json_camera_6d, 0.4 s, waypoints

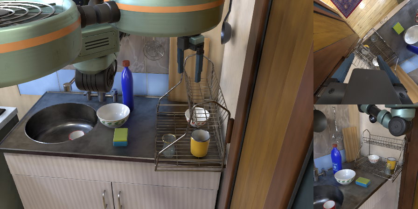R 106 -101 930, 3 83 56, -61 -43 66, 71. Camera 809, 0 -85 -52
{"arm": {"position": [0.106, -0.101, 0.930], "rotation": [-0.791, 0.361, -0.493, -0.611, -0.434, 0.662], "gripper": 0.071}}

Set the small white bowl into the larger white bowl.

{"arm": {"position": [0.069, -0.086, 1.030], "rotation": [-0.654, 0.559, -0.510, -0.743, -0.348, 0.572], "gripper": 0.055}}
